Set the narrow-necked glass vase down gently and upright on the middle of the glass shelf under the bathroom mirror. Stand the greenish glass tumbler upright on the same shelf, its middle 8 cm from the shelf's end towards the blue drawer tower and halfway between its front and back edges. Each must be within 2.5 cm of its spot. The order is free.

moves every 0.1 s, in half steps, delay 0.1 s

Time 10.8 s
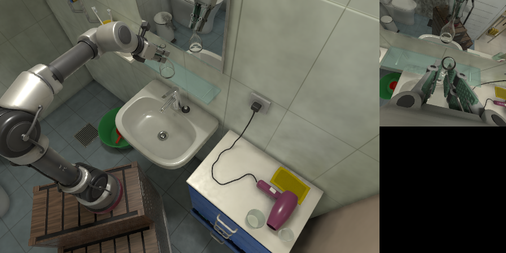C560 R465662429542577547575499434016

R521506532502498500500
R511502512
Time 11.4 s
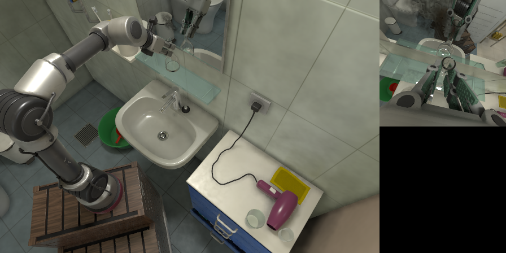C560 R470664437541577550577500436016

R500512500
R500518500
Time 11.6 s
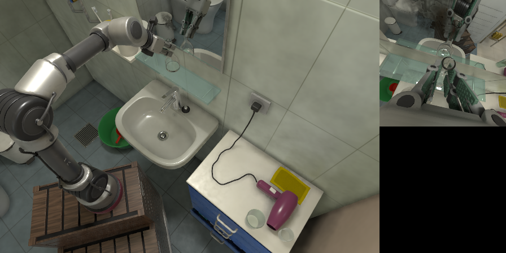C560 R470665438541577550577500436016

R500518500
R500518502
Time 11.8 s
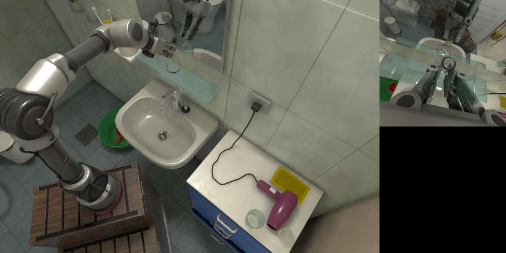C560 R470667438541577550577500436016

R500518500
R500512498
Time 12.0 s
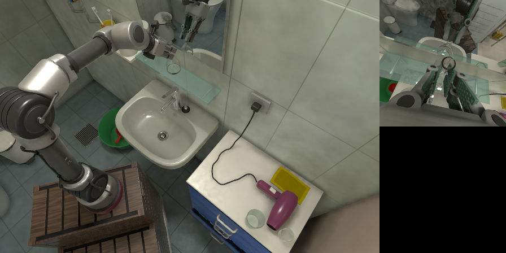C560 R470670439541577550577500436016

R498508499
R497506497
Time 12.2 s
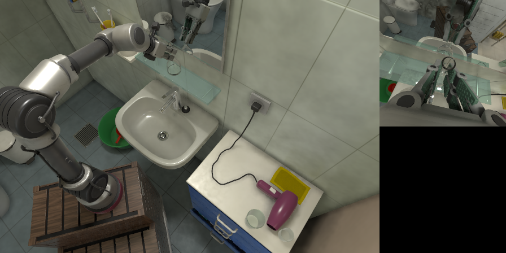C560 R470671439541577550577500436016

R497506497
R499504496
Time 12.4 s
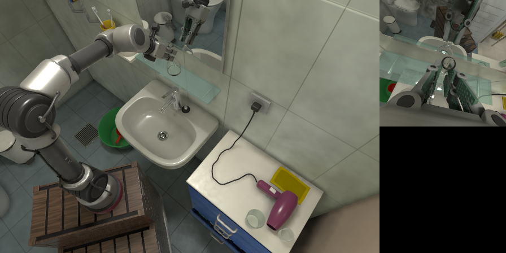C560 R470672439541576550577500436016

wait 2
R500504498498500500522
hold
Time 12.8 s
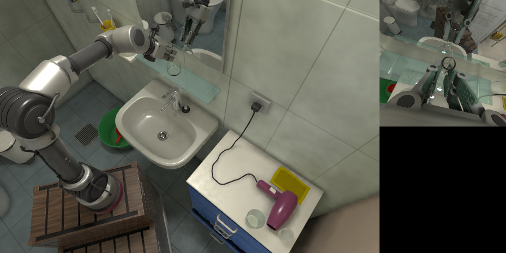C560 R470672439541576550577500436016

hold
hold
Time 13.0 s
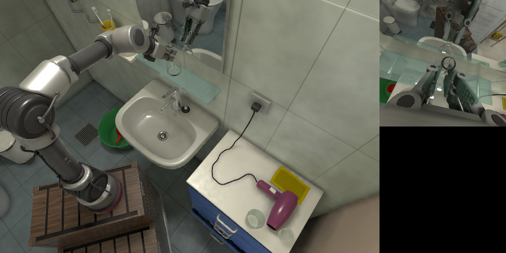C560 R470672439542576550577500436016

hold
hold
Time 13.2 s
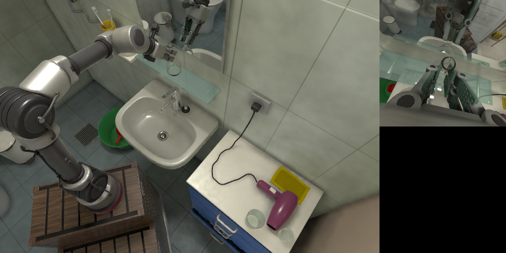C560 R470673439541576550577500436024

hold
hold
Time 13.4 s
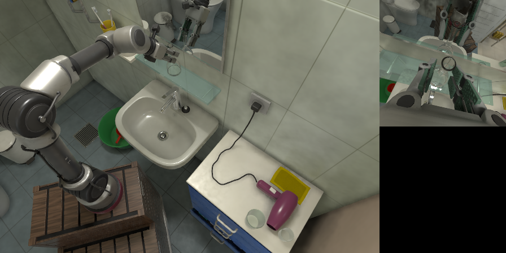C560 R470673439541576550577500436039

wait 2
R491494488
R481492476
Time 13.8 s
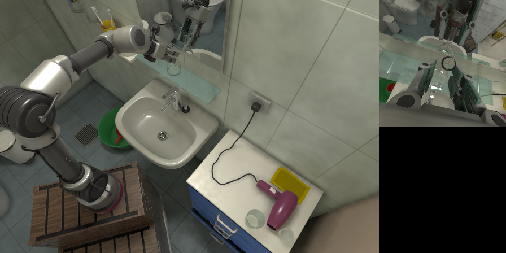C560 R470673439541577549577500436039

R466486457
R455486439500502500500
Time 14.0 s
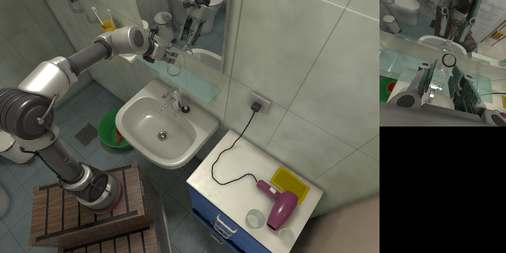C560 R469673437541576549577500436039

R456490418500508500500
R471502404500516500540
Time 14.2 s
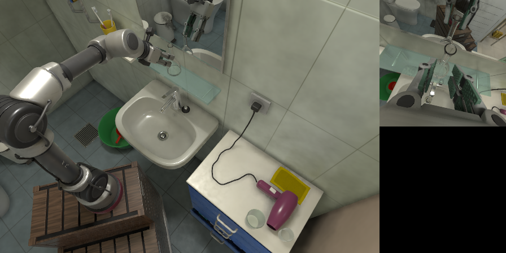C560 R464671431542576549577500436039

R501518399500526502540
R530530401500534500540
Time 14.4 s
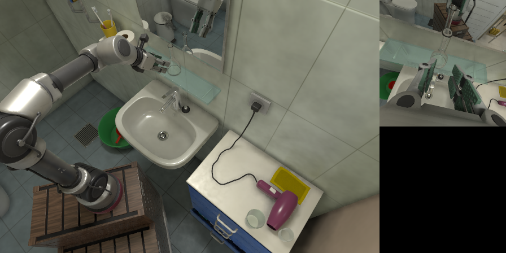C560 R461672421544576547573500432039

R548538407500540500540
R554540414500540500540
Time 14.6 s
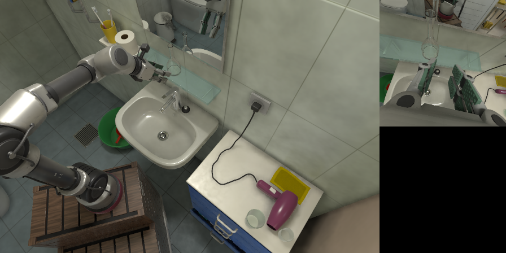C560 R464675411549576542565500424045

R557540417500540500540
R555540418500542498525
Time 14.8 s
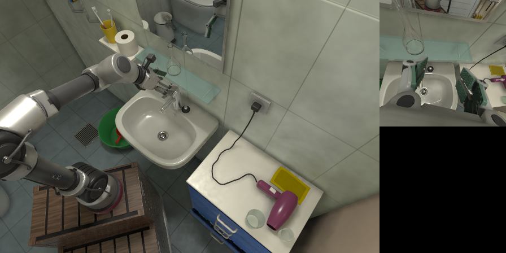C560 R469679402554576535553501416083

R553538418500542498500
R554538420500542498500
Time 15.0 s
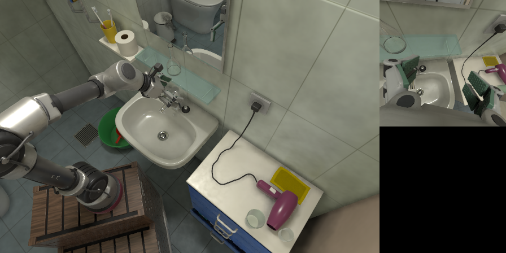C560 R475684394559576527541501409107

R556538420500540498500
R556540420500540498500
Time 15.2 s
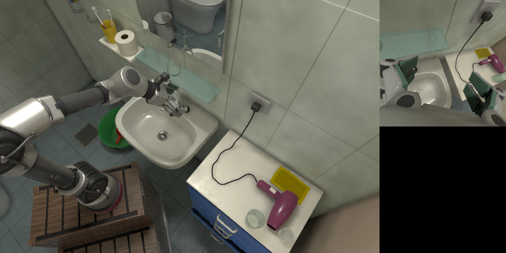C560 R480688386562576518527501404108

R557540417500542498500
R559540415498542499500
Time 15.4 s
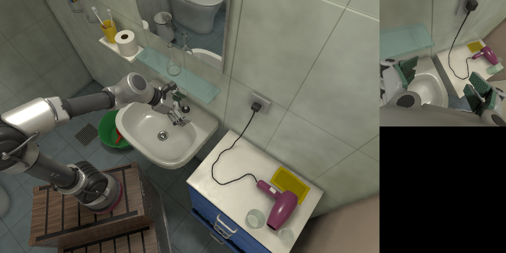C560 R486693378564576509513501401108

R559542410498540499500
R559544408500540498500
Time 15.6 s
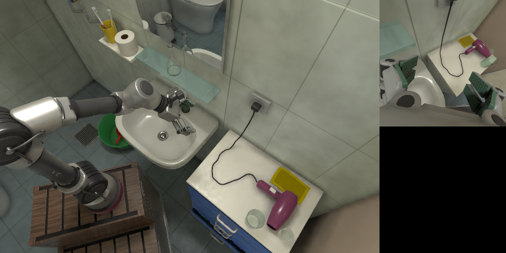C560 R492697369565576499498500400108

R561544408500538498500
R561544408500536498500
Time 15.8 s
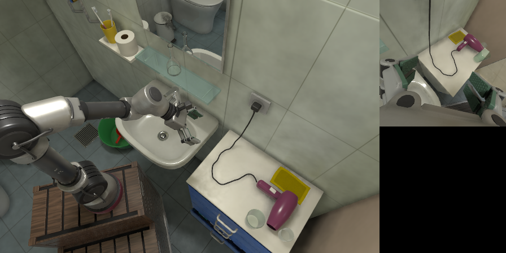C560 R498702360564576490485500401108

R563544407500534498500
R561544408500532498500
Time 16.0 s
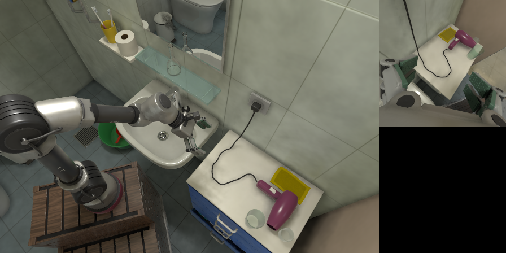C560 R505707351563576482472500404108

R561544408498530499500
R561544408497528497500
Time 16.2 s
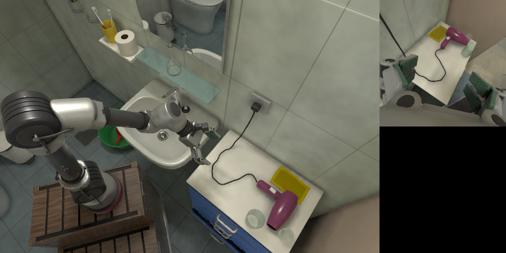C560 R511712341560576475461501408108

R561544408497524497500
R561544408500522498500
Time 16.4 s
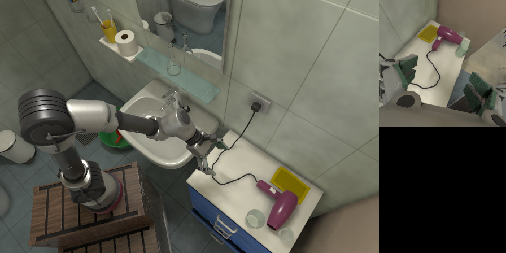C560 R518717332558575469452500412108

R561544408500522498500
R563544407500520498500
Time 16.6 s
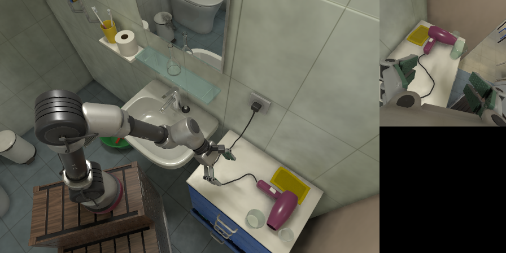C560 R524722323555575464445500416108

R563546407500518498500
R561544410500518498500
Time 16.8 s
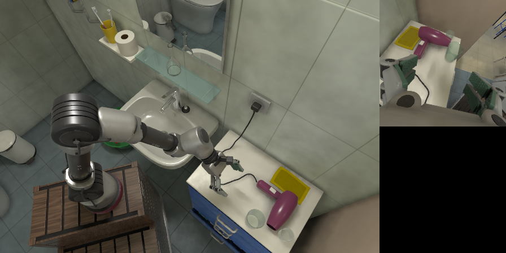C560 R530727314553575460439500420108

R555540418498516499500
R546534430498512499500
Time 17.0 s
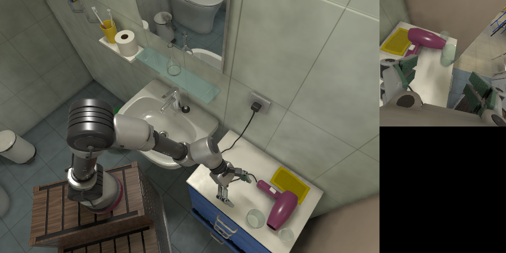C560 R537732305550575457434500425108

R532524448500508498500
R520512466
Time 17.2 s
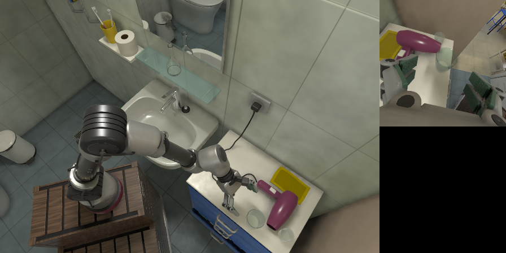C560 R542736297548575454431500428108

R510504483500502500500
hold
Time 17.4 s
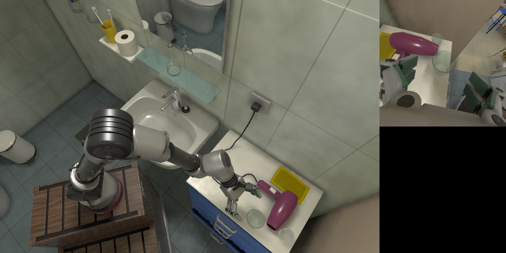C560 R544738294548575453430500429108

hold
hold
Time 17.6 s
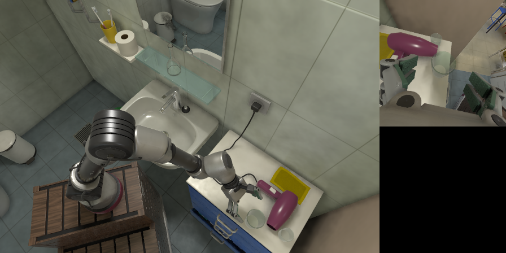C560 R545738293547575453429500429108

R502504493
R506514490
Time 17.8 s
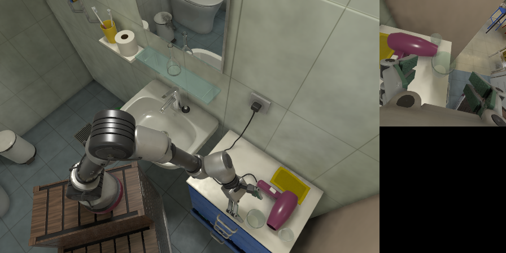C560 R545738293547575453429500429108

R512528484
R517542479
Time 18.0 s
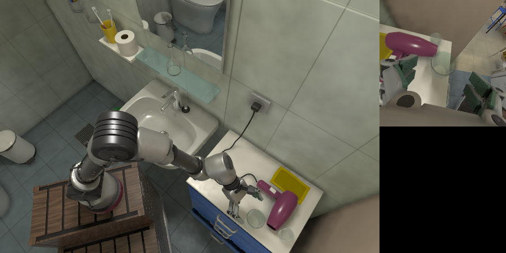C560 R546740292547575453429500429108

R524554471
R525558471
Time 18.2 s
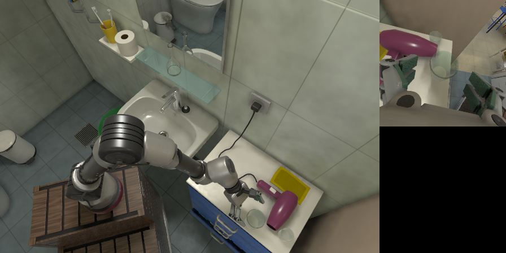C560 R548746290547575453429500429108

R522552474
R517542479
